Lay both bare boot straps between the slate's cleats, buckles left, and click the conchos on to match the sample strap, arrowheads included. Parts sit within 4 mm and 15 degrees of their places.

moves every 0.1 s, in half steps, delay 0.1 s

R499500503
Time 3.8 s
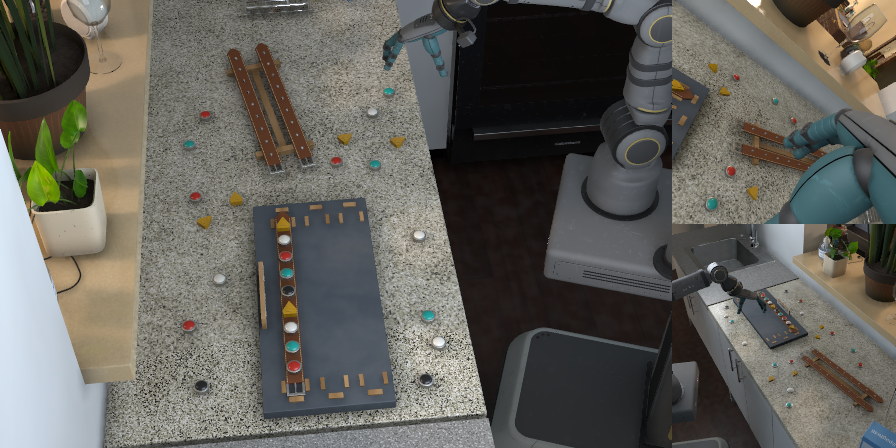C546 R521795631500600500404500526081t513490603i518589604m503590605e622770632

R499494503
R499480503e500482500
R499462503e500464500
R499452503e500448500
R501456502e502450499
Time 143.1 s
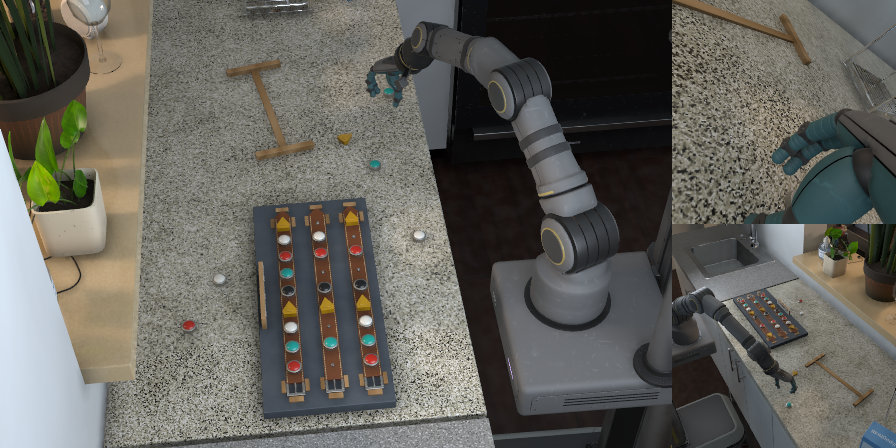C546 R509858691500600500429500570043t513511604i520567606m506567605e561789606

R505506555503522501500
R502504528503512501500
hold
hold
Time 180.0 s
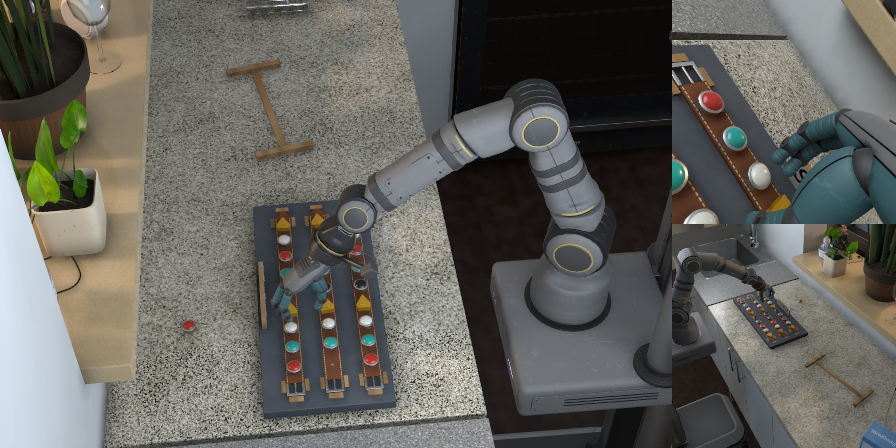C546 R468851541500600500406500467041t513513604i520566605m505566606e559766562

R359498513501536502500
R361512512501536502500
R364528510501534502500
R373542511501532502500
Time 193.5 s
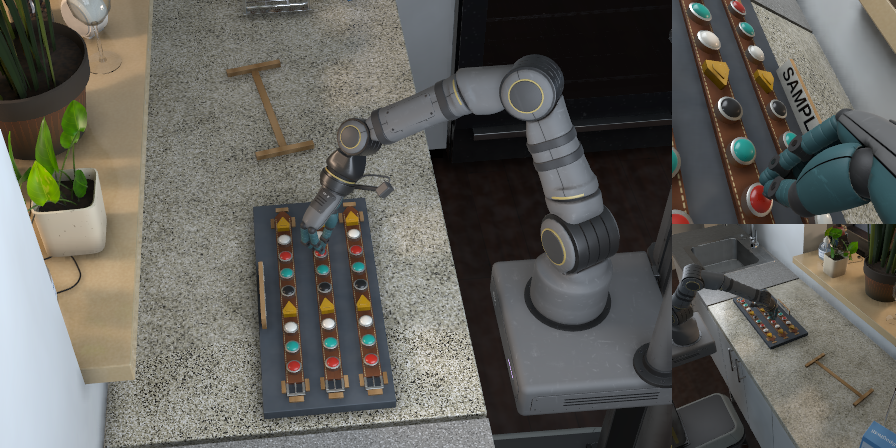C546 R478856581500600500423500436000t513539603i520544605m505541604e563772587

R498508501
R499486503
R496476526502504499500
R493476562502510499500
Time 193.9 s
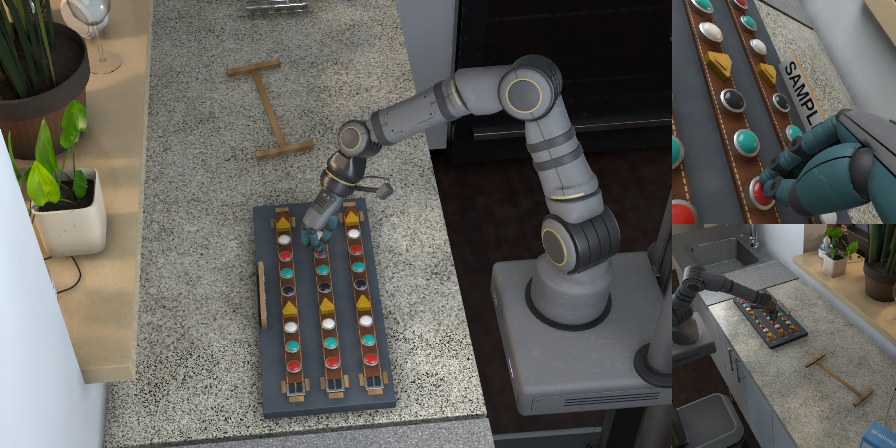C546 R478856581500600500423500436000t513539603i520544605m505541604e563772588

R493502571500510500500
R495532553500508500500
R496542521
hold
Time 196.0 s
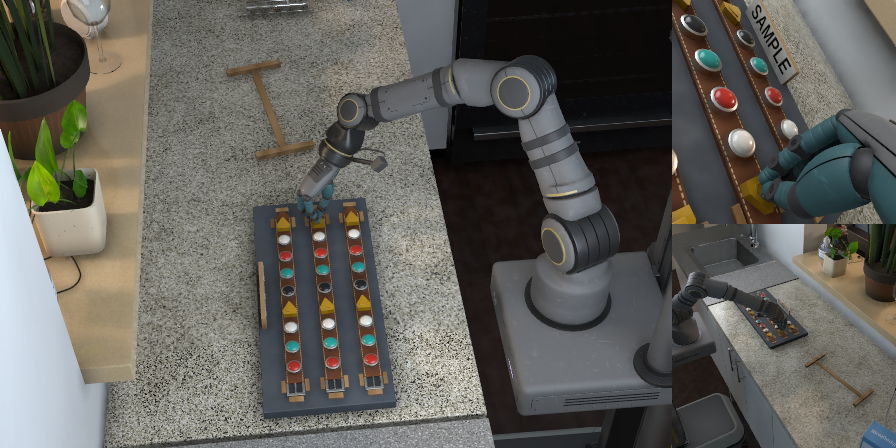C546 R475857602499600500417500444000t513537603i520543605m505542605e562777594

R501484502t501511495i498495498m500495497
R519474503t501511496
R549474502t501510496
R577486505
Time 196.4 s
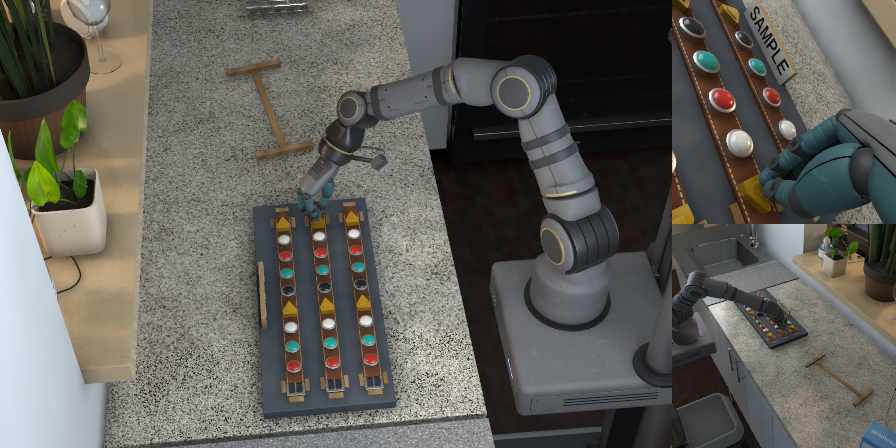C546 R476855602500600500417500444000t513539603i520543605m505541604e562776593

R590496506
R572506505
R543514503
R513526501t500505498i499496498m500498499
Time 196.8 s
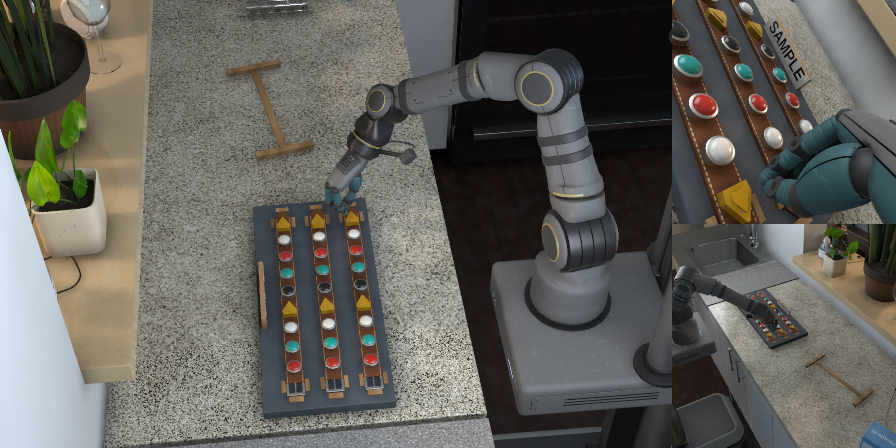C546 R488853603500600500417500444000t513540603i520544605m505541604e571770589

R501534502t500499500i500499499m500501500
R498532501
R500522500i500499500
R501506502t500503499i499498500m500499500
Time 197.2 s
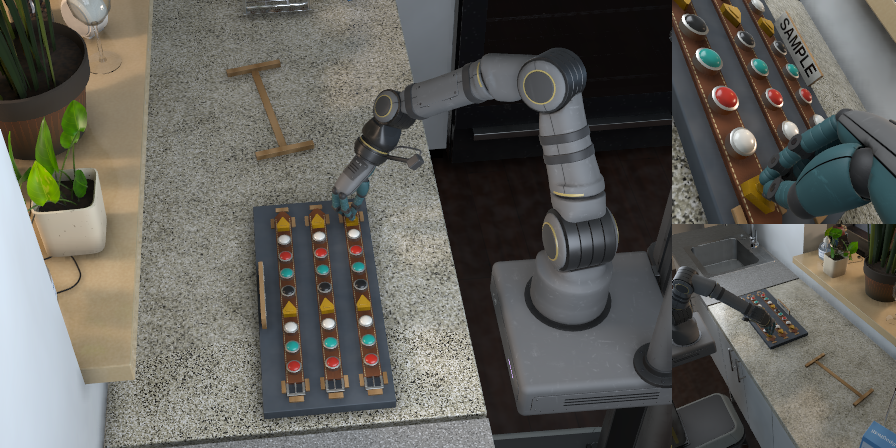C546 R491857603500600500417500444000t513538603i520543605m505542604e572771590

R500482500t501508497i499496499m500496498
R503474477501496497500t501511496i498495498m500495497
R504474437500490500500
R507502427500490500500m500496498
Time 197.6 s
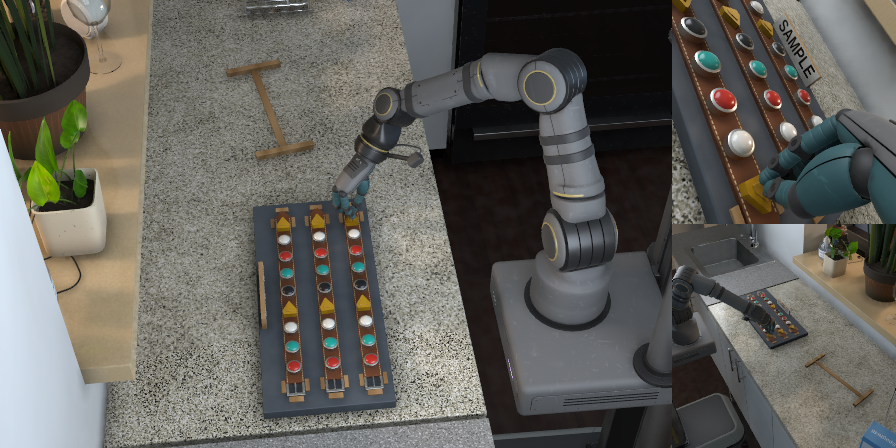C546 R492855602500600500417500444000t513540603i520544605m505541604e572770588

R504532450
R501540482
R498528496
R500508500t501504498i500497499m500498499
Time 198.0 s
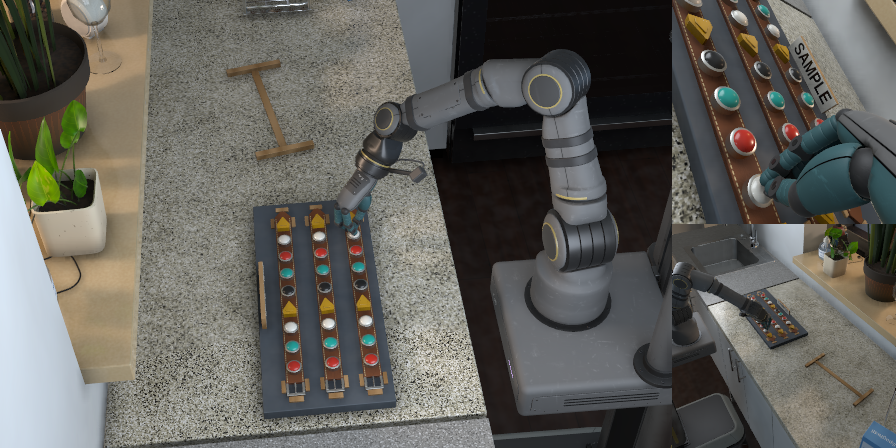C546 R492856593500600500420500441000t513540603i519543605m505541604e572768585

R500486500t501509496i499495498m500496498
R503476477501496497500
R507478438500490500500
R507502427500488500500
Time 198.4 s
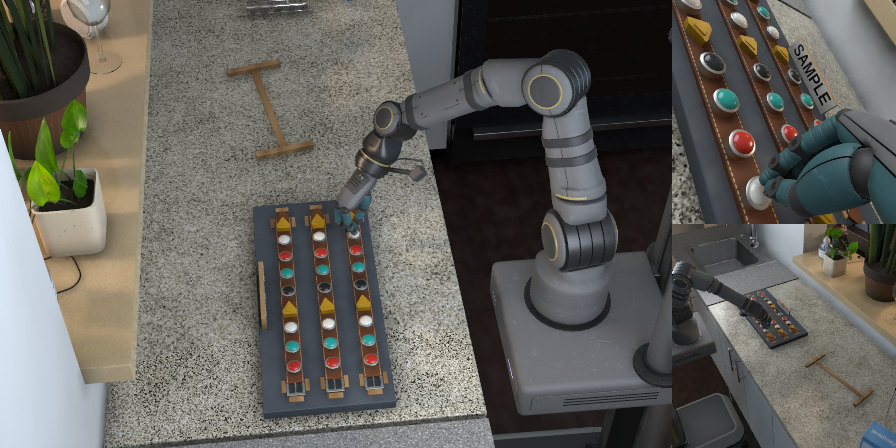C546 R492855592500600500420500440000t513540603i520543605m505541604e573767584

R506532449
R500540480
R499528498
R501508502
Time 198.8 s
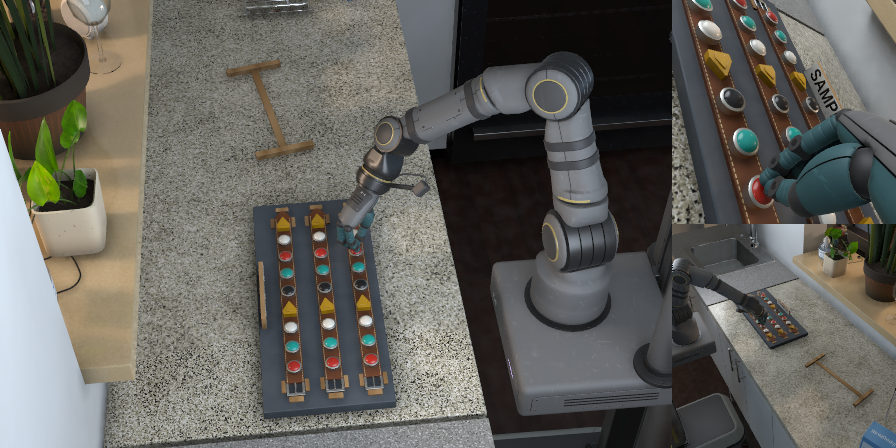C546 R493857582500600500423500436000t513540603i520543605m505541604e573766581

R501486502
R503476477501498497500
R505476438500492500500
R507502427500490500500
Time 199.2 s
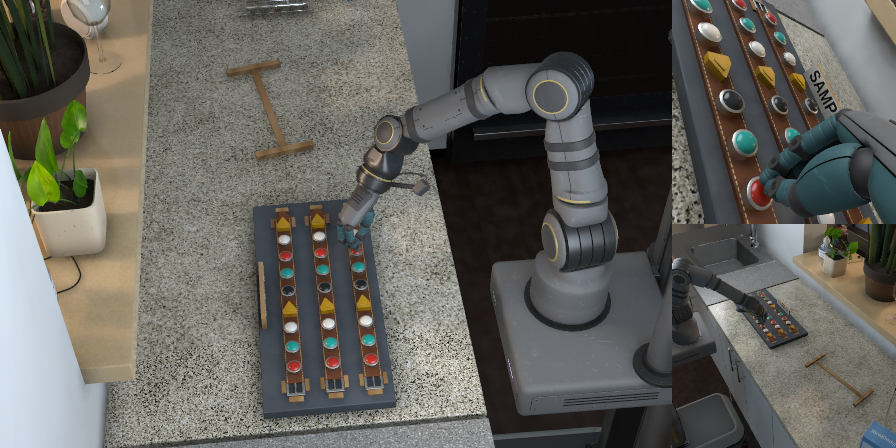C546 R493855582500600500423500436000t513540603i520544605m505541604e573765579

R504532450e496504511
R501542482
hold
R501508502
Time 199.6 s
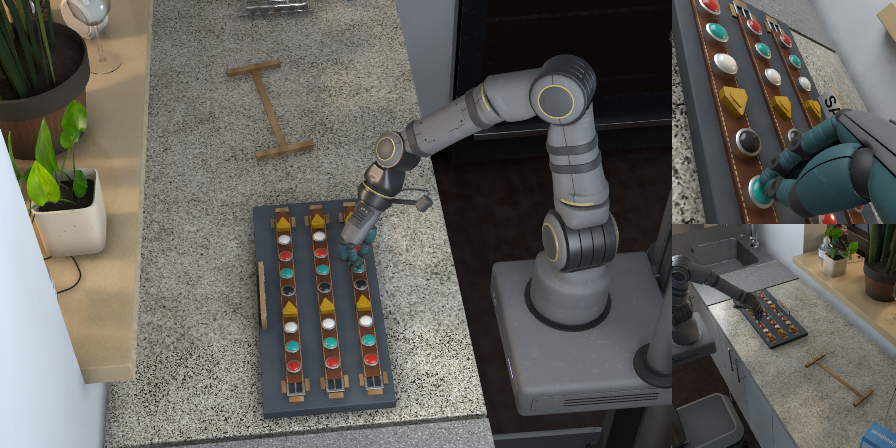C546 R494857572500600500426500433000t513540603i520542604m505541604e573764577

R501486502
R501476478501496497500
R505478438500490500500
R507502427500490500500
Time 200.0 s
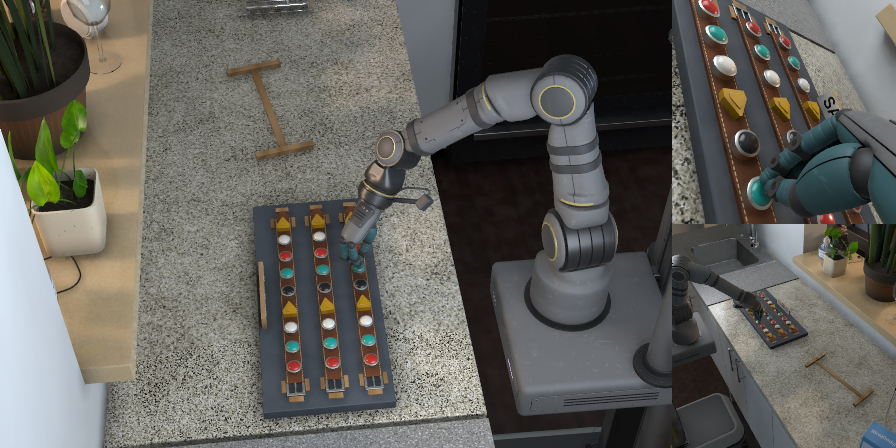C546 R495855572500600500426500432000t513540603i520543605m505541604e574764575

R506534449
R500540480
R499528498
R499506503
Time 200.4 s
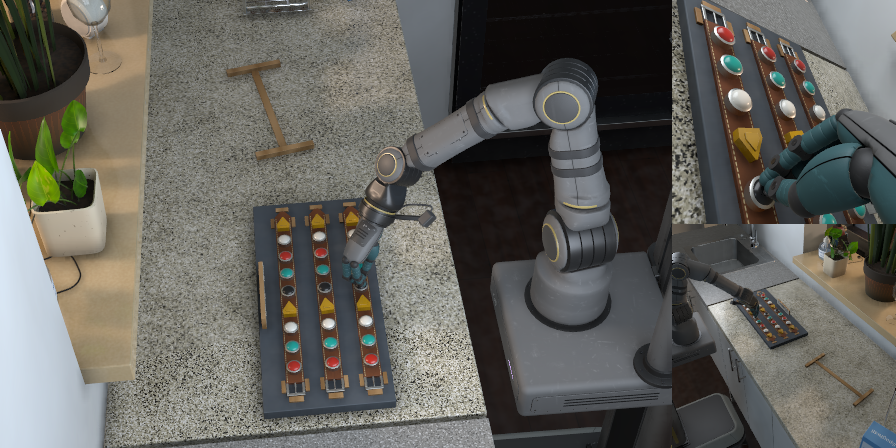C546 R495857562500600500429500429000t513540603i520543605m505541604e574763573

R499486503
R501476478502496499500
R503478439500490500500
R507494427500488500500
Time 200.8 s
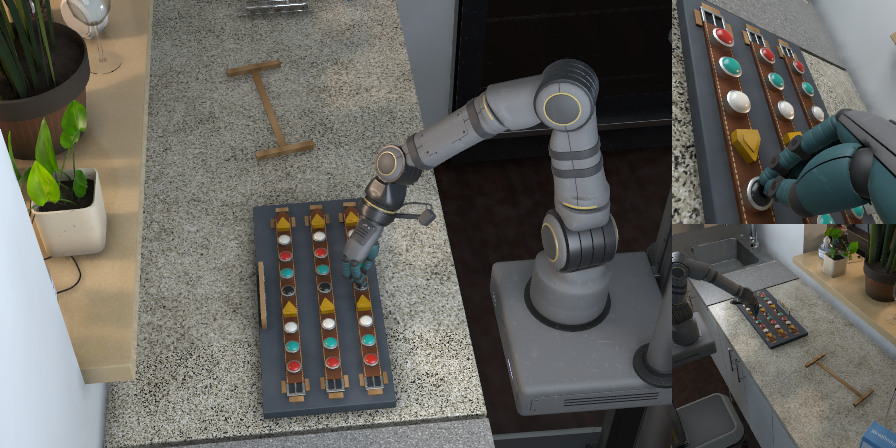C546 R495855561500600500430500429000t513540603i520543605m505541604e574763570

R504512450
R501524482
R499534498
R498532501
